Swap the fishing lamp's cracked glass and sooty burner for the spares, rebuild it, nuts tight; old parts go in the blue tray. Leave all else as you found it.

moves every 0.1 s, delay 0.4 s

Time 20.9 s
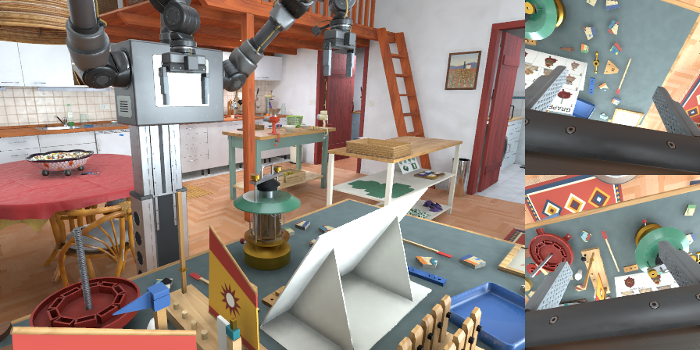C514 R447510482500600499575501567110e393422444 L563489522501600499574500567110e529418576

R497481444489510493500e494481517 L543499480488502489500e526527514
R498484454491509494500 L537500485490501491500e524526512
R499491471494505496500 L523500490494501494500
hold
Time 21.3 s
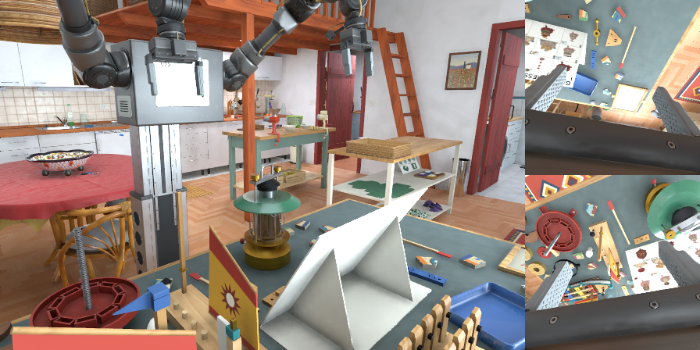C514 R446503461509599486583501556110e380421442 L579489515513598485576500565110e533422576

R498500495
L497499498
hold
hold
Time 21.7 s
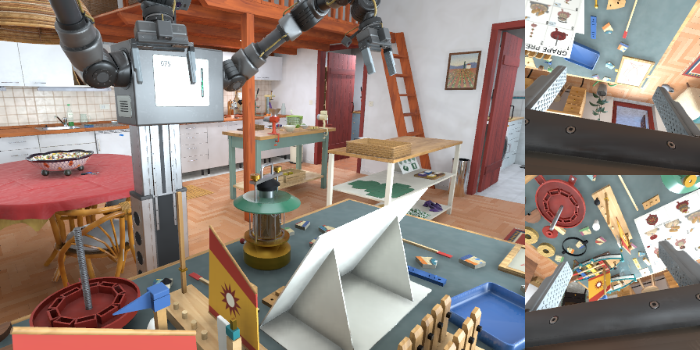C514 R445496444514595473589500546110e372418444 L594489509523593472577500564110e539429576

R500501498
hold
R500502496 L498502497
R499502496
